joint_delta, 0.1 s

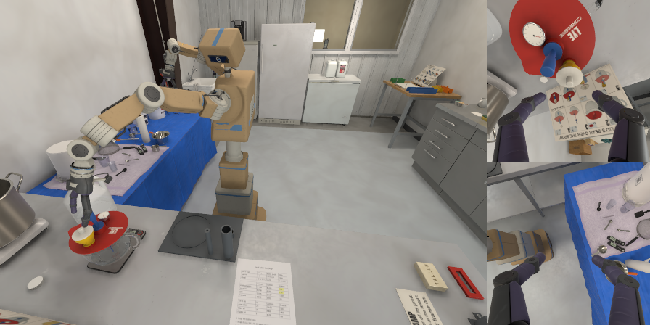R joints 122 23 -101 63 -83 37 154, 493 -186 427, 12 37 -92, 95 -32 0, 75, tips 0 -46 146, 0 45 147. L joints 122 41 125 53 32 32 123, 373 793 290, 21 36 -91, -87 49 0, 75, tips 0 46 146, 0 -45 146. Torso joints 648. Base. Camera -238 1173 807, 12 -82 -56, -99 -14 -1

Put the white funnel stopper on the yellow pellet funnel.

R500501500501500500500499t500500500i500500500 L585398414673524461476501t500500500i500500500 B500500500
